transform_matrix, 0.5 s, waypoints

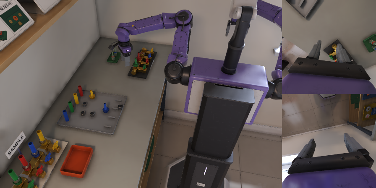R 544 -59 291, 0 0 -100, 0 100 0, 94. L 257 572 175, 1 0 -100, 78 62 1, 50. Base. Camera -910 156 1046, 71 19 -68, 26 -97 -1
right matrix: -1.000 0.001 -0.001 0.544 0.001 1.000 0.001 -0.059 0.001 0.001 -1.000 0.291; gripper: 0.094
left matrix: -0.624 0.781 0.006 0.257 0.781 0.624 0.002 0.572 -0.002 0.007 -1.000 0.175; gripper: 0.050
base: 0.000 0.000 0.000

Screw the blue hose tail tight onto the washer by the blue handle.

right matrix: -1.000 0.001 0.000 0.544 0.001 1.000 0.001 -0.059 0.000 0.001 -1.000 0.291
left matrix: -0.953 0.304 -0.004 0.082 0.304 0.953 0.006 0.598 0.006 0.005 -1.000 0.136
